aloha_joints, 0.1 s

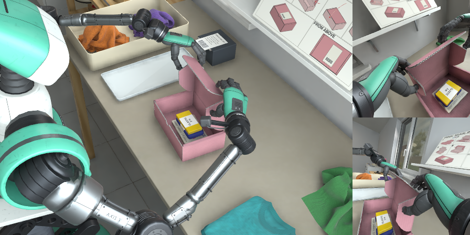R joints 46 23 -22 86 99 -57 -32, 584 -24 986, 0 77 -64, 55 53 64, 68, tips 14 6 124, 21 88 125, 4 89 125, -12 89 122, -28 91 109. L joints 67 62 -57 104 79 -40 22, 595 167 963, 14 -43 -89, -91 30 -29, 44, tips 15 -19 124, 21 -77 125, 4 -78 125, -13 -78 121, -27 -81 109. Torso joints 219. Base. Camera 57 -855 1871, 31 64 -70, 91 -42 1
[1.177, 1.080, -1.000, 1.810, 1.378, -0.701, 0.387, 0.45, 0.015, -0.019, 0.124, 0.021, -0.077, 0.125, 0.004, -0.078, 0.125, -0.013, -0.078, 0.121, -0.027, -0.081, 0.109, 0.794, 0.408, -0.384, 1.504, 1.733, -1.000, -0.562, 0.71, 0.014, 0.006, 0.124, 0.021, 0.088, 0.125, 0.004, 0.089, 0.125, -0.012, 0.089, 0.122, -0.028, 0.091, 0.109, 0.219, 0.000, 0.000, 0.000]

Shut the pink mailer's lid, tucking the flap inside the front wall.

[1.092, 1.180, -1.000, 1.954, 1.209, -0.554, 0.482, 0.37, 0.016, -0.016, 0.125, 0.021, -0.077, 0.126, 0.004, -0.077, 0.126, -0.013, -0.078, 0.121, -0.027, -0.080, 0.109, 0.698, 0.418, -0.346, 1.605, 1.746, -0.977, -0.705, 0.72, 0.015, 0.005, 0.124, 0.021, 0.089, 0.125, 0.004, 0.089, 0.125, -0.012, 0.089, 0.122, -0.028, 0.091, 0.108, 0.219, 0.000, 0.000, 0.000]
